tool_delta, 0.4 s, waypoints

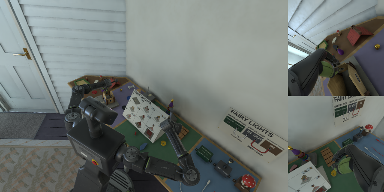R 282 980 706, -11 79 60, 98 20 -9, 6, tips 15 37 124, 24 57 126, 6 57 125, -10 40 66, -21 39 60. L -306 1182 1252, 0 100 4, 57 4 -82, 0, tips 14 -38 124, 24 -52 126, 6 -54 125, -10 -43 56, -22 -42 51. Base. Camera 2102, 5 70 71, 100 -7 0

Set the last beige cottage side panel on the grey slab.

R500500500500500500501t500500500i500500500m500499500r500500500l500500501 L500501526500500500500t504479492i497513495m499508495r500500500l500500500 B500500500
